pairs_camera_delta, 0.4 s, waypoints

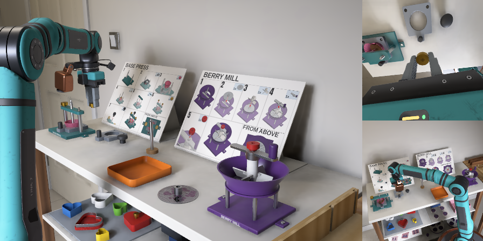R -330 -65 1414, 3 97 25, 74 15 -66, 28. Camera 444, -2 -97 -26

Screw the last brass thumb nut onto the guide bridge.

position x=-76 y=-15 z=+82 rotation rx=+0.2 ry=-8.3 rz=-2.2 grip=-28
